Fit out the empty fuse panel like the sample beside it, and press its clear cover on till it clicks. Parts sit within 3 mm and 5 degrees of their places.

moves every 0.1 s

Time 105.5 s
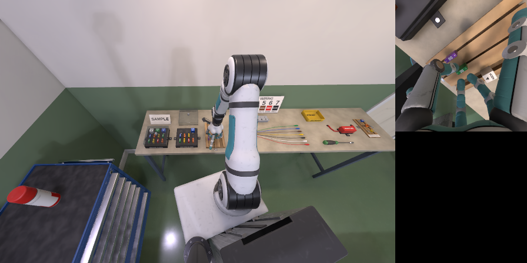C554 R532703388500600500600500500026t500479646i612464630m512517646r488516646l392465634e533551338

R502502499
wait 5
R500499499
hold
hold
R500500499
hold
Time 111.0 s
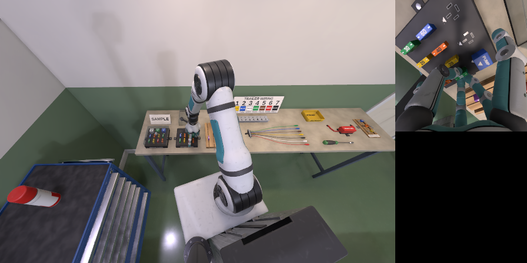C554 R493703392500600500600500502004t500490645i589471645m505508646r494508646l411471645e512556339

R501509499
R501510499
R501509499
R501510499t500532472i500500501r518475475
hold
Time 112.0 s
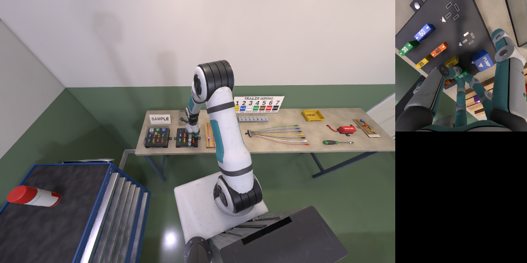C554 R493704392500600500600500502007t500488646i589471645m506509646r493509646l411471645e512556339

R501494499t500500498m500500499r500500499
R503488499t500500499i502499499m501501499r500501499l498500499
R508482500t500496499i503499499m503503499r498504499l497499499
R514480501t500490500i510497495m505507500r495508500l487496492
R524487503t500487501i516495490m507510501r493510501l484495490
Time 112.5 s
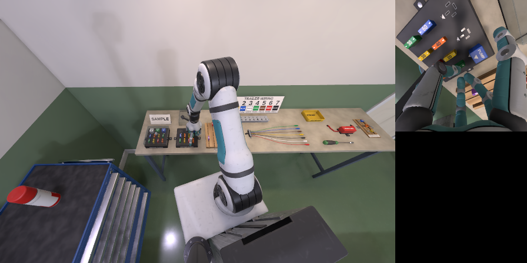C554 R496697392500600500600500502015t500484645i593470643m509512645r491512645l407470644e515552335

R533495505500501500500t500487501m508511501r492511501l484495489
R542499506i511496492m507509501r494509501l488496491
R549499507i507498495l492497493
R552499507i505498496
R552499508500501500500i505498496r499501500l497499497
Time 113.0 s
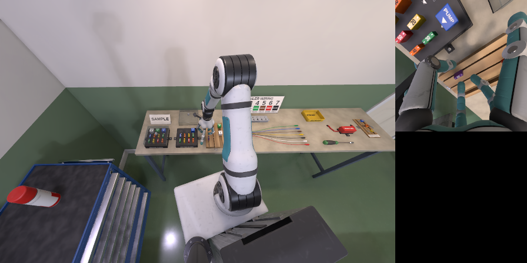C554 R519696395499600500600501501043t500471646i609465632m517524646r483524646l389464631e527550336

R551500508
R548501507500501499500t500499500
R541506505
R533511504
R523514503
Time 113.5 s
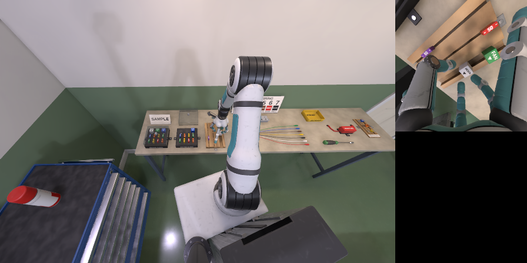C554 R542699399499600500600501500044t500470646i613463629m518524646r483524646l388463629e538553340

R513513501
R506507500
hold
hold
hold
hold
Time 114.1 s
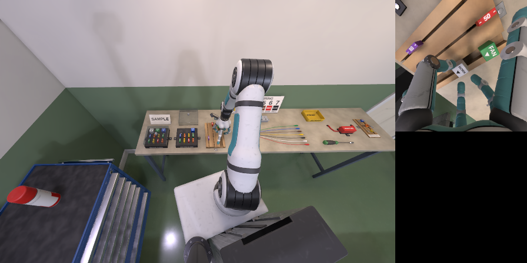C554 R546703399500600500600500500044t500470646i613463629m518524646r483524646l388463629e540556342

R499504499t500502500m498497500r502498500
R499509499t500504500m497496500r502496500
R499509499r502496500
R500507500t500504500m497496500r503496500
Rt500504500m497496500r503496500
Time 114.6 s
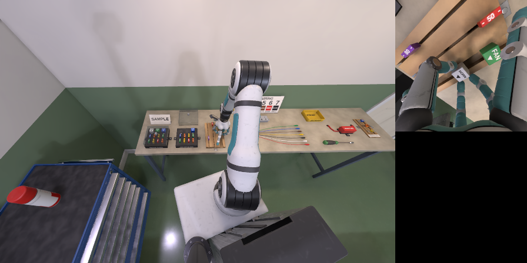C554 R546706399500600500600500500035t500474646i613463629m515520647r485521646l388463629e540558344

Rm497496500
Rt500504500m497496500r503496500
R500498499t500499500m497496500r503496500
R500493499t500501500m499499500r501499500
R499486499t500514492i498501502m492489492r507490493l502501502
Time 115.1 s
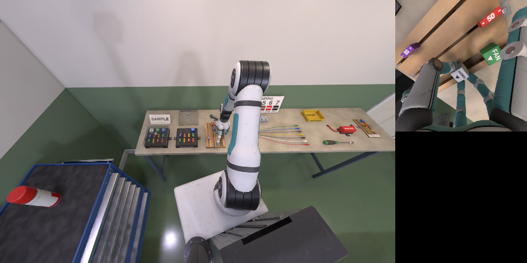C554 R546706399500600500600500500029t500475647i613463629m512517648r488517647l388463629e540558344

R493475499t500529482i496502504m486480484r513481485l506502505
R484468500t500536473i493503506m481473477r518475478
R473472500i493502506m484474479r516476480l506502505
R463481501t500533475i494502505l506502505
R454490502i494502505r514475481l506502505
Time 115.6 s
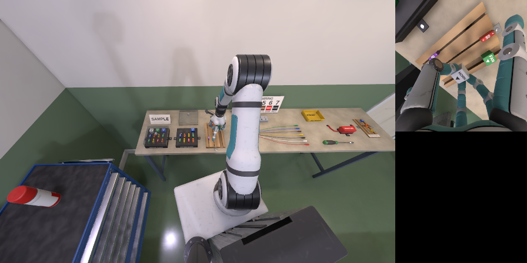C554 R534693400500600500600500500023t500479645i606466636m509516645r491516645l394466635e534550337

R448496502500500500500i494502505l506502504
R446500502m486473479l506502504
R446500502l506502504
R446499502l507502504
R446499502r513474481l507502504
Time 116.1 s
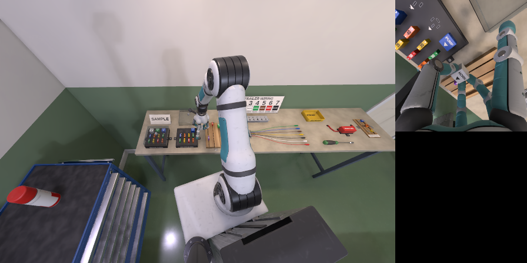C554 R505692402501600500600499500023t500479645i600468640m510516645r491516645l403468641e520552337

R447499502
R447499502m487472479l504502502
R450499502
R456501501
R466509501r512474481l502500501
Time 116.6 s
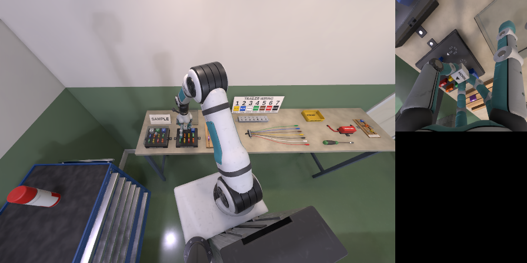C554 R477693404501600500600499500023t500479645i600468640m510516645r490516645l409471645e507558338

R476516501
R487517500
R496514500
R500507499m488471479
hold
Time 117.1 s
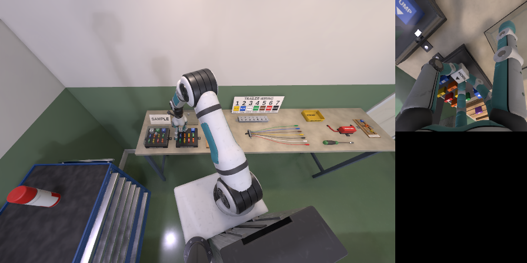C554 R470700404500600500600500500023t500479645i600468640m510516645r490516645l411471645e502564341

R501499499
hold
R501499500m489471479r511473481
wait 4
Rr510473482
R502499499
hold
hold
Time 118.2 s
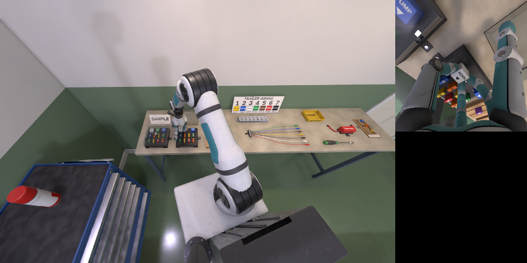C554 R470700404500600500600500500023t500478645i600468640m510515645r490515645l411471645e502564341

hold
R502499500m490471480r509473482
R502499501500499500500
R502501501
R502503500
R502504499
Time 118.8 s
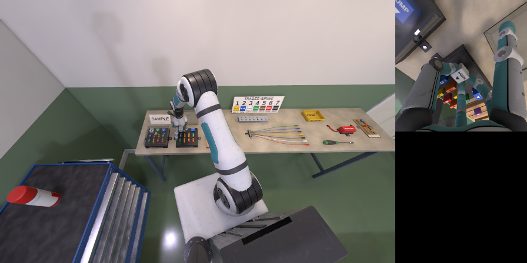C554 R470701405500600500600500501023t500478645i600468640m510515645r490515645l411471645e502564342

R501504499
R501505499
R502506499m491471480r508473483
R502508499
R501509499
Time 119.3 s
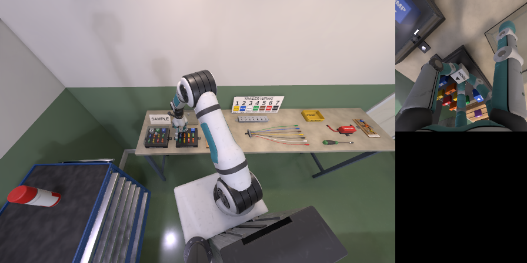C554 R470703405500600500600500501023t500478645i600468640m510515645r490515645l411471645e501566343

R502510499
R502512499m483475479r517476480
R501513499
R501515499
R502515498
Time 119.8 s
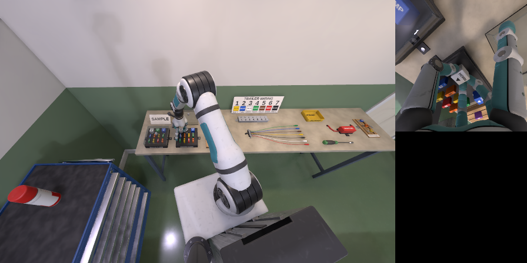C554 R470705406500600500600500501022t500480643i600468640m507517645r493517644l411471645e501567344

Rt500531478
hold
hold
R503505499t500517491m492485492r507486492
R503500499t500500499m500499500r500499500
R503499499t500500499m500501500r500501500
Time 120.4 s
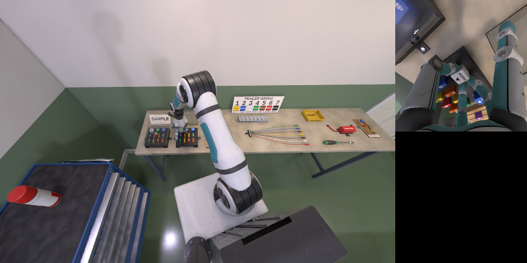C554 R470704405500600500600500501024t500478644i600468640m507518645r492518645l411471645e501566343

R503498499t500500499
R502493499t500501499m500501499r500501499
R503487499500499500500t500501499m501501499
R508481500500496500500t500498499m503503500r497503500
R516480502500492500500
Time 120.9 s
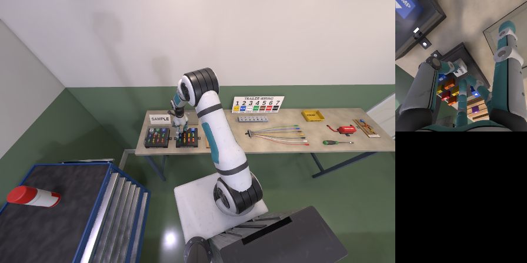C554 R473698405500600500600500505029t500476643i600468640m509520645r491519644l411471645e503563341

R526486505500486500500t500497501i503499498m504503501r496504501l494498497
R535494506500480500500t500496502i507498494m506504501r494504501l487496492
R543498507500475500500t500496502i506498495m506503501r494503501l485495491
R548500508500472500500t500497502m505502501r495502501l486496490
R550500509500471500500i510496491m503501501l488496491
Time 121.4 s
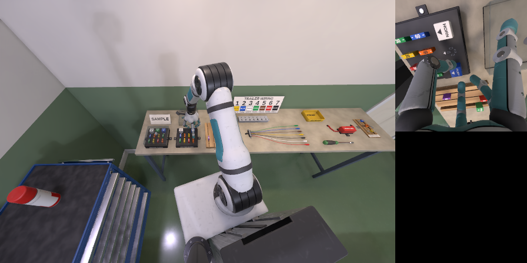C554 R494696409500600500589500546042t500471646i602467638m516524646r484524646l395466636e513559342

R550499508500470500500r498501501l491497493
R550499508500470500500l494498495
R550499509500470500500i507498494
R551500509500470500500i504499496l499500499
R550500508500470499500m501500500
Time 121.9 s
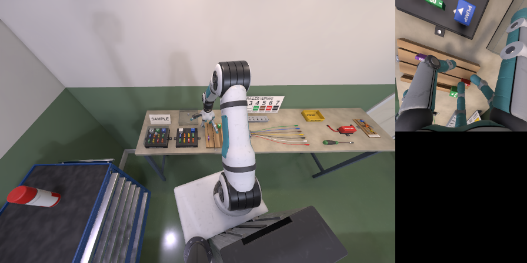C554 R521696413499600500550501587043t500470646i612463630m517524646r483524647l388463630e526558344

R550499508500471499500i501500499
R548500508500471500500
R542505507500474500500
R535511506501479499500
R524514504501486499500
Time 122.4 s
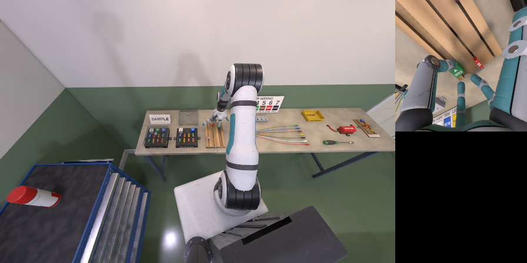C554 R543700417500600500506500600044t500470646i613463629m518524647r483524647l388463629e538562347

R514513502500492500500
R506508500500496500500
hold
hold
hold
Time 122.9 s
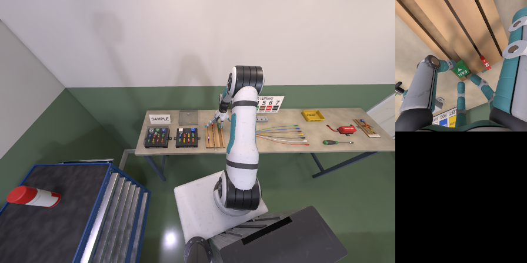C554 R545703417500600500500500600044t500470646i613463629m518524647r483524647l388463629e540564349

R500499499
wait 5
R499499499
hold
hold
hold
R500504499t500503500m498497500r502497500
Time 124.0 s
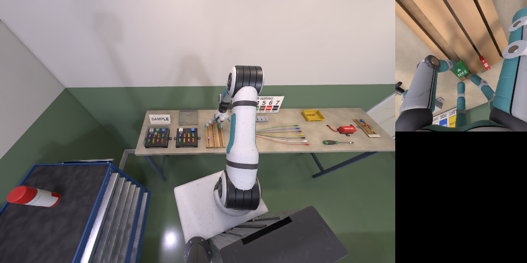C554 R545703417500600500500500600044t500470646i613463629m518524647r483524647l388463629e540564349

R500509499t500504500m497496500r503496500
R500509500500500499500
R500506500t500504500m497496500r503496500
R500503499t500504500m497496500r503496500
Rt500504500m497496500r503496500
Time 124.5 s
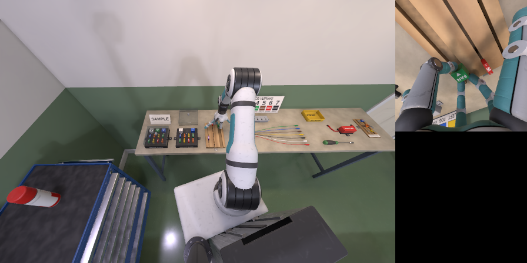C554 R545707418500600500500500600032t500476646i613463629m514519647r486519647l388463629e539567351

Rt500504500m497496500r503496500
Rt500506497i499500501m496495497r503495497
R500493499t500520489i495501504m489485490r511485490l504501504
R499485499t500531477i494502505m483476480r517476480l506502505
R492474498t500534474i494502505m482474478r518474478l506502505
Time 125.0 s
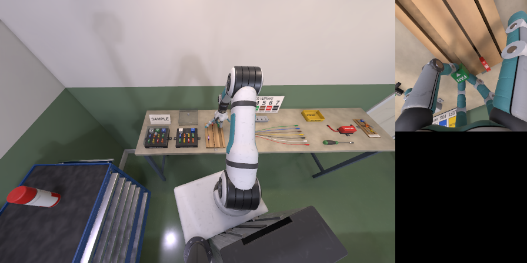C554 R544703417500600500501500600024t500479645i608465633m511517646r490517645l392465633e539565349

R484467496i494502505r517474479l506502505
R473471493i494502505m484473479l506502505
R463481491t500532476i494502505r516473479l506502505
R454491489i494502504l506502504
R449497488i494502504r515473479l505502503
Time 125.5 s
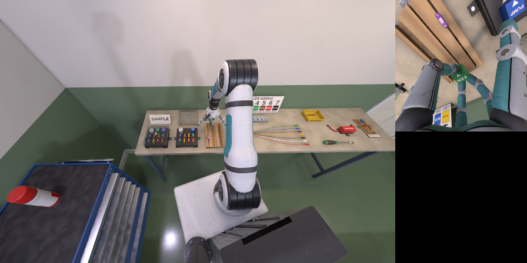C554 R525692414501600500501500600024t500480645i600467639m510517645r490517645l400467640e531557343

R447499488i495502504
R446499488i494502503l505502503
R446499487i496501502m485472479l506502503
R447500488500499501500i499500500
R451500489i498501501l504501502
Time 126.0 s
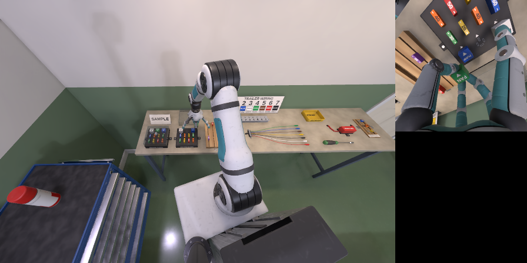C554 R496692408501600500500500600024t500480645i594469643m510517645r490517645l407470643e517556340

R456501490i497501502l504501502
R465508491
R475516494m486472479r514472480
R487518497
R495514498i501500499
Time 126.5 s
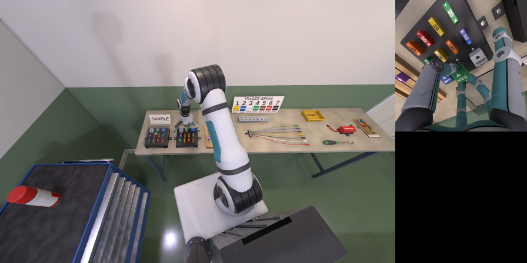C554 R481699405501600500500500600024t500480645i591470645m511516645r490517645l410471645e508560341

R500507499
hold
Ri499501500r513472479
Ri497501501m486471479
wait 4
R502499500
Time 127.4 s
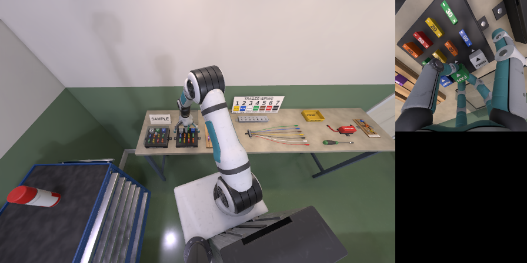C554 R481700405500600500500500600024t500479645i589471645m511516646r490516645l410471645e507562342

hold
Rm487471479
hold
Rm488471479r512471480
hold
R501499499500501500500
R500500499
R500502499
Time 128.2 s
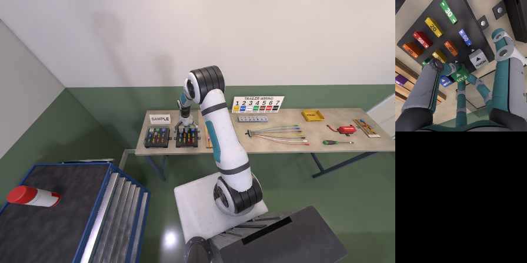C554 R481700405500600500501500600024t500479645i589471645m511516646r490516645l410471645e507562342

R501504500
R501505500
R501505499
R501505499
R501507499
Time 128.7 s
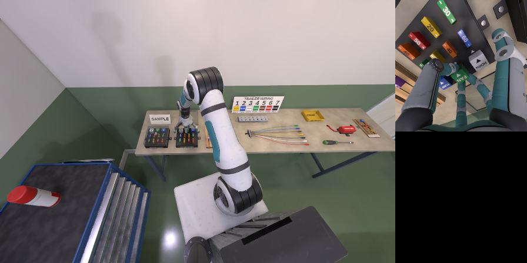C554 R481702406500600500501500600024t500479645i589471645m511516645r490516645l410471645e506563343

R501508499m489471479r511471480
R502509499
R502511499
R501512498m482475479r517475479
R501514498
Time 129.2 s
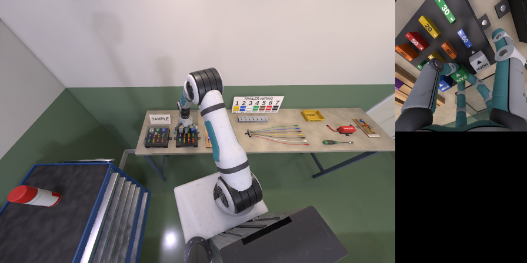C554 R480704406500600500501500600023t500479645i589471645m510516645r490516645l410471645e506565345

R501512498
R501512499
hold
hold
R501505499t500517490m492486491r508486491
R501500500t500499500m500499500r500499500
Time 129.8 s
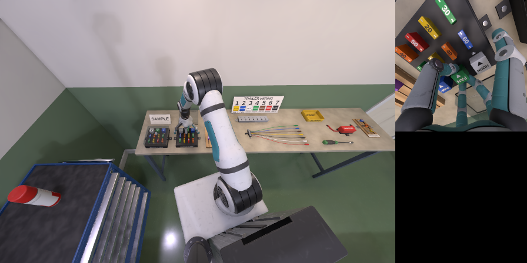C554 R480704406500600500500500600023t500480644i589471645m508517645r492517645l410471645e506565345

R501499500m501500500r499500500
R501498499
R502493499t500501500m501501500r499501500
R502487500t500500499
R502481505
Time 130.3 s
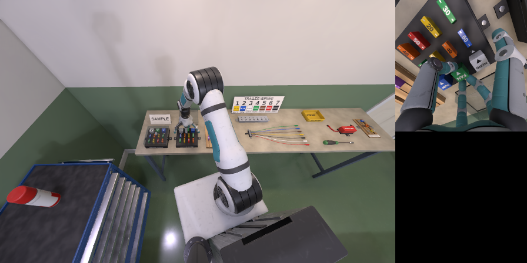C554 R481702405500600500500500600028t500476645i589471645m509519645r490519645l410471645e507563343

R502478512
R502485523t500499500i507498497m503502500r497502500l493498497
R502493533t500498502i513496493m504503501r496503501l487496492
R502498541t500498502i513496492m505503501r495503501l487496492
R503499547t500498502i513496491l488496492
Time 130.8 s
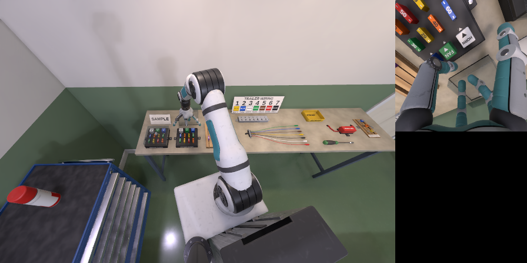C554 R482695420500600499501501600033t500475645i599468640m513521646r487521646l401468640e509567347

R504500549i512496491m503501501r497501501l488496491
R503500547t500499501i509497493l491497492
R503501541i506498495
R502503532501499501500l497499497
R502507521i502499498
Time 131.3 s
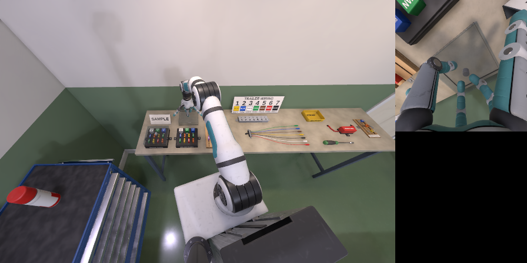C554 R483697443500600499500501600037t500473647i611464631m515521646r484521647l391465633e510586357

R502509513
R501506506501500500500
Rl496499496
hold
Rl497499497
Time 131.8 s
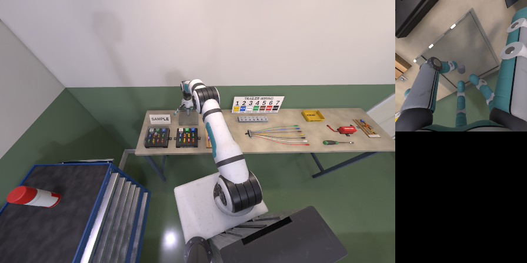C554 R483699447500600500500500600037t500473647i613463629m515521646r484521647l389464631e510591359

hold
hold
R501504499t500504500m498497500r502497500l498499498
R500509499t500506500m497496500r503496500
R500509499
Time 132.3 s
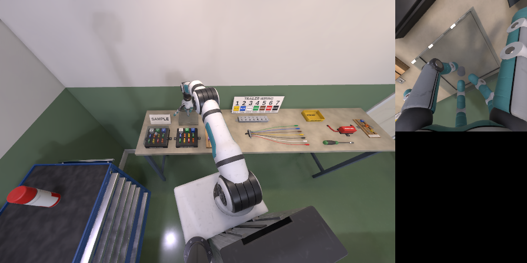C554 R483702447500600500500500600030t500478647i613463629m514519647r486519647l388464630e509593359

R500507499t500506500m497496500r503496500
Rt500506500m497496500r503496500
Rt500506500m497496500r503496500
Rt500506500m497496500r503496500
Rt500501500m497496500r503496500
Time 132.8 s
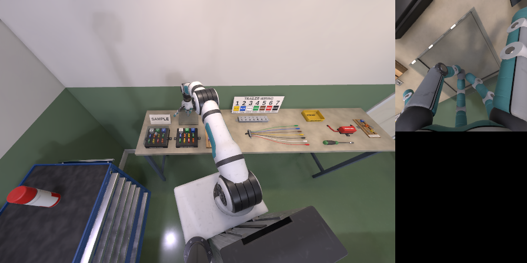C554 R483703447500600500500500600017t500486647i613463629m510514647r490514647l388463630e509594360

Rm497496500r503496500
Rt500508496m497495497r504495497
R501495499t500523486i497501502m490486489r511486489l502501502
R501489499t500534474i495502505m483478479r517477479l505502504
R501478499t500535470i494502505m481474475r519474475l508503507
R501469497t500534471i494502505l508502506
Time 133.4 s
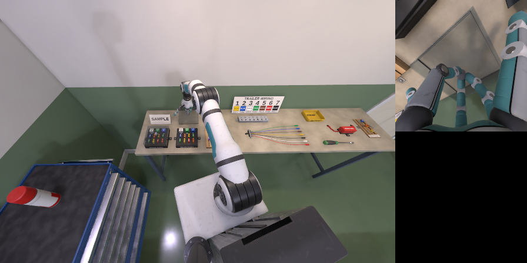C554 R483699447500600500500500600011t500488646i609465633m509512646r492512646l394466635e510591359

R501466492t500533472i494502505l505501504
R501469485i494502505l503501502
R501477477i494502504
R501486470i494502504
R500494462i497501502l502501501
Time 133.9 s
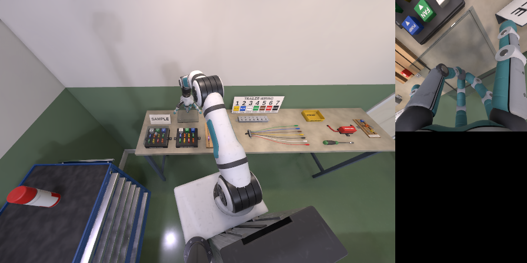C554 R483686437500600500500500600011t500489646i599468640m509512646r492512646l400468640e510574352

R500497456i495501503l503501502
R500498451l504501502
R500499449i497501502m480475476l504501502
R500499450i498501501
R500499452l504501502
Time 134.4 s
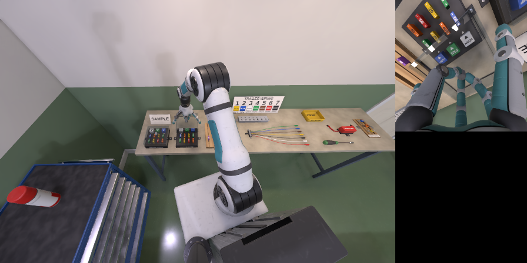C554 R482685412500600501500499600011t500489645i595469643m509512646r492512646l405469643e510557339

R501500458
R501502465i498501501r519473475l504501502
R501509474
R501515481
R501515488
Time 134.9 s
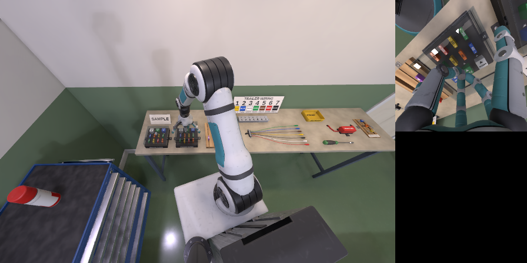C554 R481690395500600500500500600011t500489646i593470644m509512646r491512646l409470645e509551332

R501511494t500532473i498500501l502501501
R501505498
hold
hold
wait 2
R502499499501501500500
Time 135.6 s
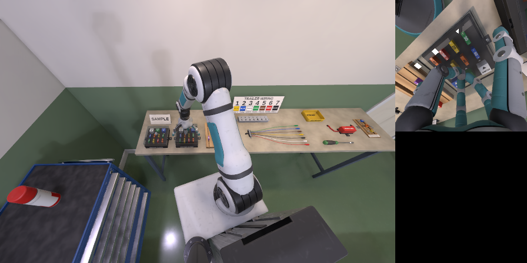C554 R481693393500600500500500600011t500489646i591470645m509512646r491512646l411471645e509552333

R501500497502501499500
R501501497502501499500
R501502498
R501503499
R501504500
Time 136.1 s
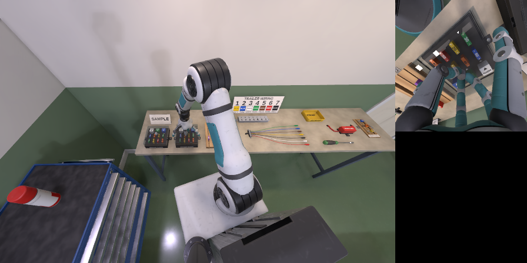C554 R481694393501600502501498600011t500489646i591470645m509512646r491512646l411471645e508552333

R501504500
R501504499
R501504499
R501504499501500500500
R502504500
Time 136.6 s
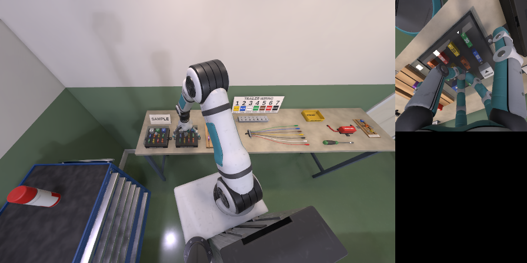C554 R481697393501600503501497600011t500489645i591470645m509512646r491512646l411471645e507554334

R502505500
R502507500
R501509499
R502511499t500533472m482474477r519474476
R502513499
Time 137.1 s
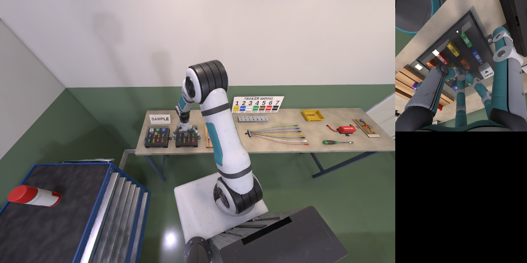C554 R481698394501600504501496600011t500489645i591470645m508512646r491512646l411471645e507554336

R502513499
R502513500
hold
hold
R502506500t500518488m490486490r510486490
R502500500t500501500m500499500r500499500
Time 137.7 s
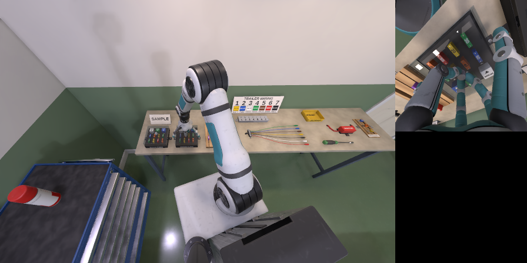C554 R481697393501600503501497600012t500488645i591470645m509512646r491512646l411471645e507554335

R502499500t500499500m500501500r499500500
R502498500
R502493499t500500499m500501500r500501500
R502486500m500501499r500501499
R504476501501500501500t500497498i501500499m502503499r498504499l498499499
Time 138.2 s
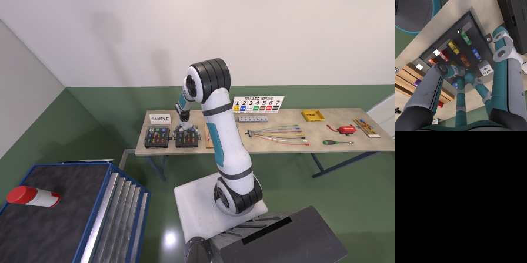C554 R481693393501600503501497600016t500486646i591470645m510513646r490513646l411471645e508552333

R507469503503500501500t500490500i511497493m505507500r495507500l488496493
R518469509508500502500t500487501i516495490m507510501r493509501l487496492
R529471516512500503500t500488502i515495490r494508501l487496492
R536474519515500504500i512496491l488496491
R536477520516500504500l490497492
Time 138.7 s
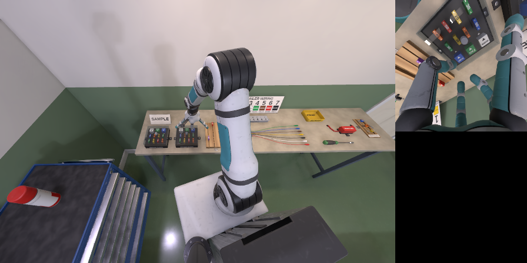C554 R494678401496597523502477597041t500471647i608465634m517523647r483523647l395466635e518542323

R532480518514500503500t500499500l491497493
R526484515512501502500i504499496
R518488510509501501500
R512492506505500501500
R507496503i503499497
